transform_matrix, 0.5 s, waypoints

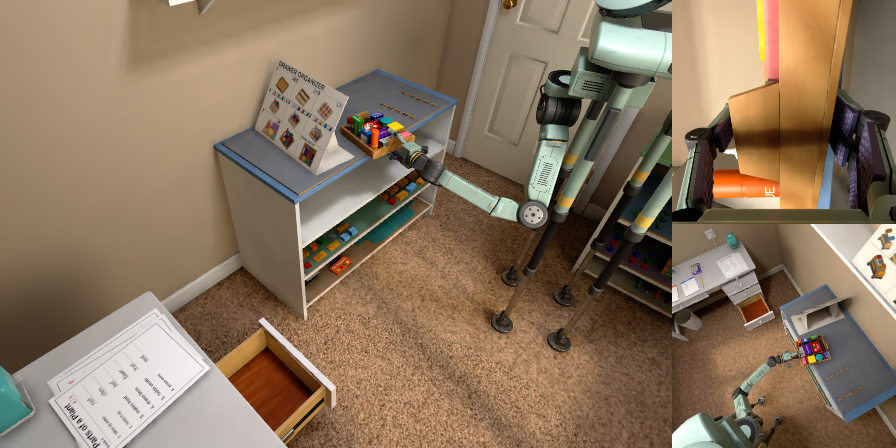R 767 90 789, 85 -52 -3, -2 1 -100, 78. Base. Camera 356 1475 1695, 31 -66 -69, -90 -43 1
matrix: -0.520 -0.024 0.854 0.767 -0.854 0.010 -0.520 0.090 0.004 -1.000 -0.026 0.789; gripper: 0.078
base: 0.000 0.000 0.000

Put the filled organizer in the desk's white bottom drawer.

matrix: -0.518 -0.025 0.855 0.769 -0.855 0.011 -0.518 0.089 0.003 -1.000 -0.027 0.789; gripper: 0.034
base: 0.001 0.000 0.000
